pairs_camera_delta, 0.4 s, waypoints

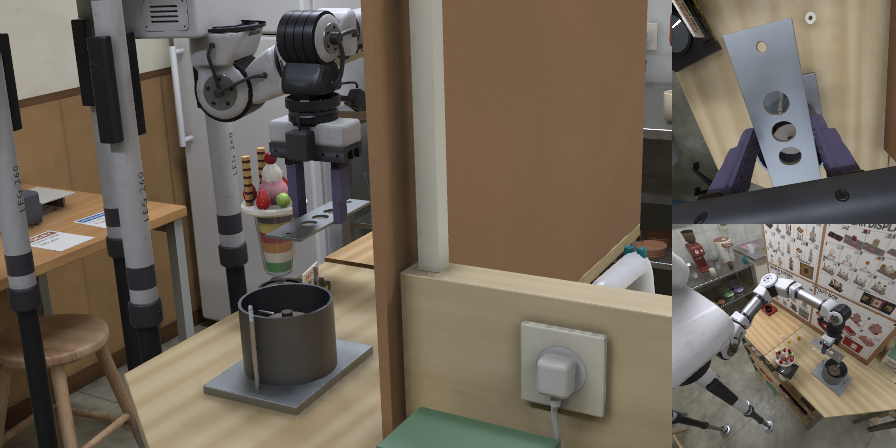R -21 -17 1265, 5 95 30, 86 11 -50, 51. Base. Camera 551, -6 -95 -29

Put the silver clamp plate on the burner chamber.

position x=-44 y=-1 z=-62 rotation rx=-0.1 ry=+0.0 rz=+0.0 grip=-10 | base forward=+0 left=+0 turn_left=+0.0
